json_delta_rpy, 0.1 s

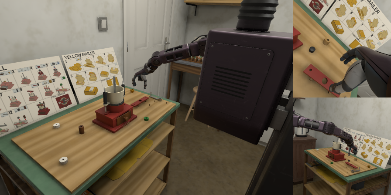R 612 -285 133, 0 0 -100, 99 13 0, 61, tips 12 2 104, 20 76 105, 5 76 105, -8 33 56, -18 33 50. Base. Camera -35 441 523, 57 -70 -43, -76 -65 5

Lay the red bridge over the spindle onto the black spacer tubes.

{"arm": {"position": {"x": 0.8, "y": -1.1, "z": -10.3}, "rotation": {"roll": 0.3, "pitch": 0.0, "yaw": -0.1}}}
